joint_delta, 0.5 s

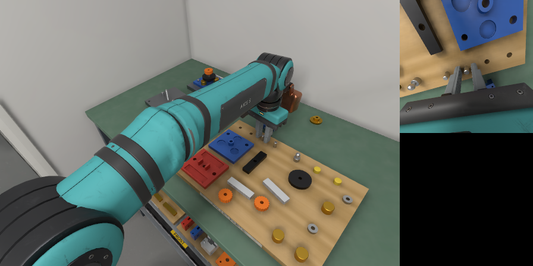R joints -16 17 84 0 79 14, 795 217 35, 0 0 -100, -5 100 0, 22. Camera 359 -126 560, 38 63 -68, 81 -58 -8

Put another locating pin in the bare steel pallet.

R500500495500506500478
